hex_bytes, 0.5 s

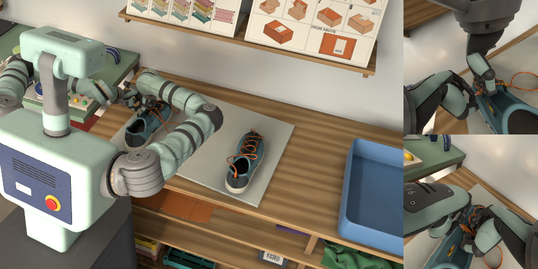R -164 1029 1182, -28 95 -14, 37 24 90, 6, tips 15 26 90, 15 53 91, 6 37 62. L -189 1030 1196, 39 92 3, -39 19 -90, 0, tips 14 -33 90, 16 -44 92, 6 -38 52. Base. Camera 1123, 4 70 72, 100 -5 0

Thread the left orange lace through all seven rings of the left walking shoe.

779802772800800800EC38008008008008008008008008007758057CD800800800FF7800800800800800800800800800800800800
